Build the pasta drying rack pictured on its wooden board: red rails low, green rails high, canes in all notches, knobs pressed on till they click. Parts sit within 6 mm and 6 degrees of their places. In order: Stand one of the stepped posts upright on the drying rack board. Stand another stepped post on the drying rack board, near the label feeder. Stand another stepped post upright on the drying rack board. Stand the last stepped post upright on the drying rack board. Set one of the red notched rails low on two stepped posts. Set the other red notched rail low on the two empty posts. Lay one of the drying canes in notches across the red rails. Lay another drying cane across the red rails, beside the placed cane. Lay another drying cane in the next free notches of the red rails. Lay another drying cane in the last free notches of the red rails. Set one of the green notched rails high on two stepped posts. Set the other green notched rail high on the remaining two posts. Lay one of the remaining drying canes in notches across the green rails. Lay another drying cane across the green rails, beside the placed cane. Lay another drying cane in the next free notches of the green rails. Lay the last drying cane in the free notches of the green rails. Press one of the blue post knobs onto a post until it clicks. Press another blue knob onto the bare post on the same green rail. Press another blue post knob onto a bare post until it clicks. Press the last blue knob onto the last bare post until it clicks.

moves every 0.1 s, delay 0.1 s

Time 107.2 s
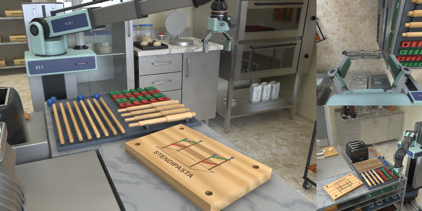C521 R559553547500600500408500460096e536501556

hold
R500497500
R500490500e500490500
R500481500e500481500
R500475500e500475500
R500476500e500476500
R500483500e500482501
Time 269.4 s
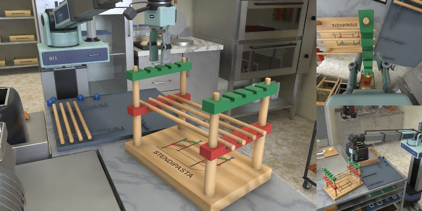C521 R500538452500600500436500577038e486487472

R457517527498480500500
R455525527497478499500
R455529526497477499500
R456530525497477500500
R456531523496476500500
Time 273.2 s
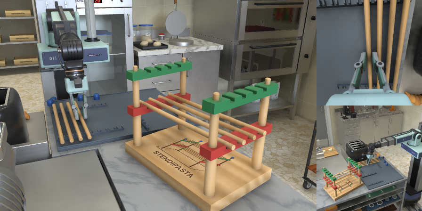C521 R430599490509598481408501461016e417541524

hold
hold
hold
hold
hold
hold
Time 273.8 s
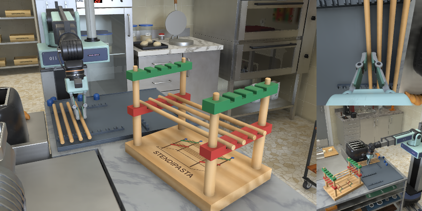C521 R430599490509598481408501462011e417541524

R500486500
R501470499
R505452496499500500500
R510442492498500500500
R517439486497499499500
R523438482496499498500
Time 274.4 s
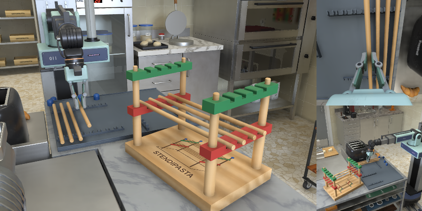C521 R432586489509598481408500461011e418531523

R528440478496499498500
R532442476495499498500
R535445474495499498500
R538448473495499497500
R541451472496498498500
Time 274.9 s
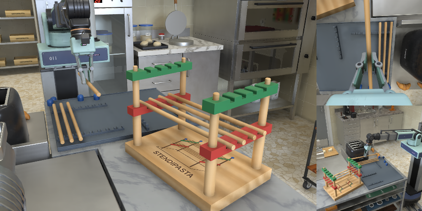C521 R443561480511596475408500460011e427510517

R542455472497498498500
R542460472497498499500
R542466474498498499500
R542471475499497499500
R544475475499496500500
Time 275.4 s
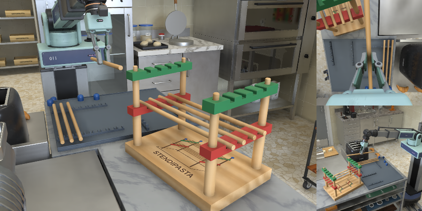C521 R460543469514595471409500458011e441495507

R548479474500496500500
R551484473501496501500
R556489472502496501500
R559493471502495502500
R562495470503494502500
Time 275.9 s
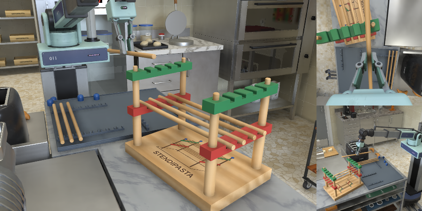C521 R479535458515595472412500453011e459487495

R563497470503494502500
R563497470504494502500
R563496470504494502500
R562495470503495502500
R562495469503495502500
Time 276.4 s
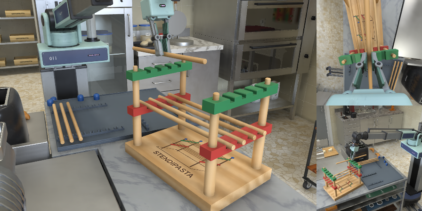C521 R505533446513597478416499446011e484484478

R561498470503495501500
R557503471503495501500
R545512478502496501500
R531519485
R516517492
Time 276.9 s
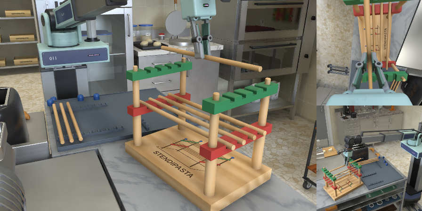C521 R530533434512598483420500440011e508483463

hold
hold
hold
hold
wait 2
R499507500500499500500
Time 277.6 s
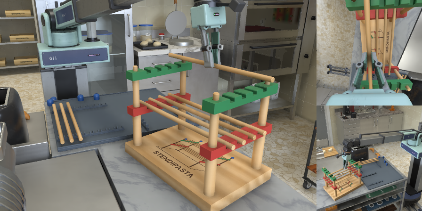C521 R534537432512598484420500440011e512487460

R499513500
R499518500
R499517500
R499511500
hold
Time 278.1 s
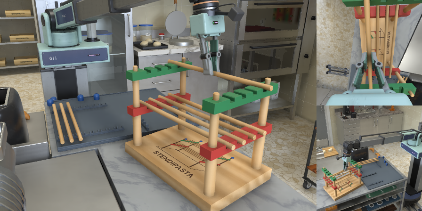C521 R533543432512598484421500439011e511491460

hold
R500501500
hold
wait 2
R500501500501500500510
R500501500501500500505
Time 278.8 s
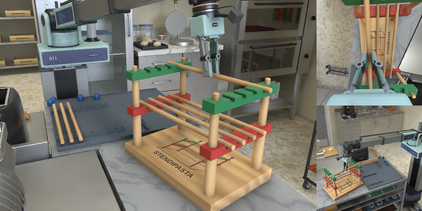C521 R533543432512598483421500439011e511492461

hold
hold
hold
hold
R499486500
R496473502
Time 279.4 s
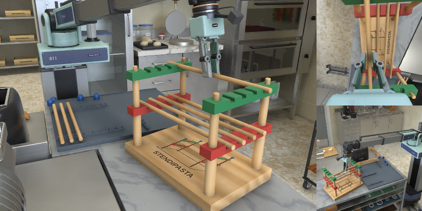C521 R533544432513598484421500439016e511492460

R484466508500501500500
R470469515500502500500
R455482523500503500500
R445493528499504500500
R440503531499504500500
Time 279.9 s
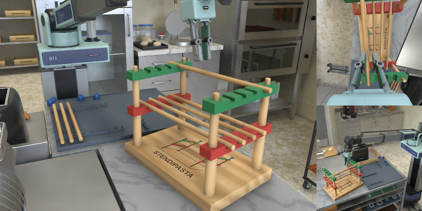C521 R525533436512598484420500440016e504483464

R438509532500504500500
R440512530500504500500
R442512529500504501500
R446513528500504501500
R448514527500504501500
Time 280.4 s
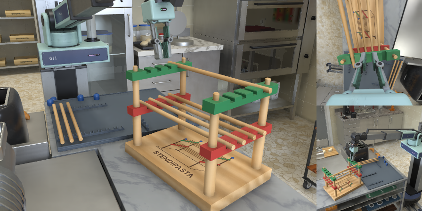C521 R500536448512598483416500445016e480486478

R446517527501504500500
R445521528500504500500
R443525529500504500500
R443529529500504500500
R444531529500504500500
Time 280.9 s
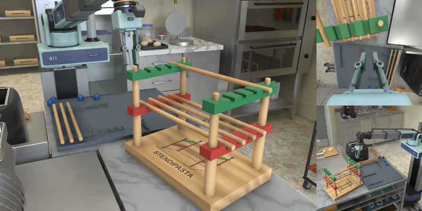C521 R478543460510598482413500450016e460493491

R444533529500504500500
R446535529500504501500
R446536528
R447536527500503500500
R446537527500504500500
